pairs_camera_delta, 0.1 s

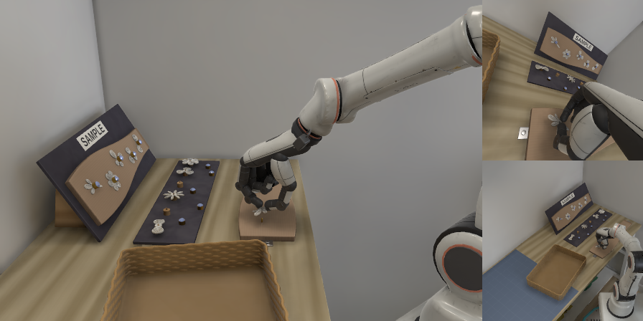R 51 107 968, -1 93 36, -85 -19 49, 0, tips 25 52 155, 26 78 157, 9 62 104, -14 57 93, -30 56 83. Base. Camera 482, -1 -94 -35

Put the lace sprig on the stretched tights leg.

position x=-1 y=+0 z=+0 rotation rx=-0.1 ry=+0.1 rz=+0.0 thumb thumb_x=+0 thumb_y=+0 thumb_z=+0 index index_x=+1 index_y=-1 index_z=-1 middle middle_x=+0 middle_y=+0 middle_z=+0 ring ring_x=+0 ring_y=+0 ring_z=+0 little little_x=+0 little_y=+0 little_z=+0
